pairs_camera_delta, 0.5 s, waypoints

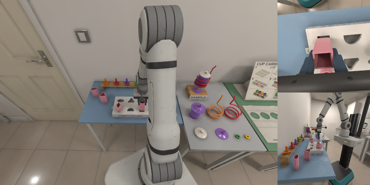R 24 73 824, 0 67 74, -100 -2 2, 33. Base. Head -25 48. Camera 768, 0 -68 -74

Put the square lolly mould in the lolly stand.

position x=+0 y=+17 z=+19 grip=-9 | base forward=+0 left=+0 turn_left=+0.0 | head pan=+0.1 tilt=+0.0
